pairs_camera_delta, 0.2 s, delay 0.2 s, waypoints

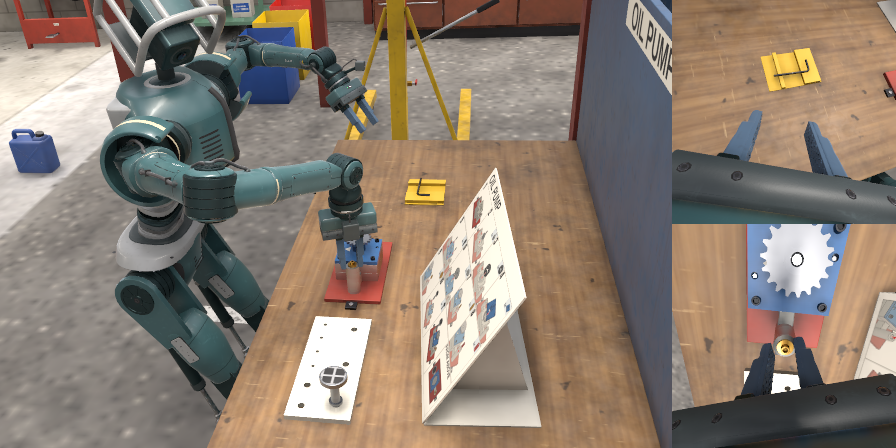R 32 77 1430, 9 85 51, 98 -15 9, 24. L 84 -270 1863, 59 81 5, -58 46 -67, 51. Base. Camera 1743, -8 -86 -51

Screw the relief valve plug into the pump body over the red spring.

R: position x=+0 y=+0 z=+0 rotation rx=-4.2 ry=-43.3 rz=-25.7 | L: position x=+0 y=+0 z=+1 rotation rx=-0.2 ry=+0.1 rz=+0.3 | base forward=+1 left=+0 turn_left=+0.0
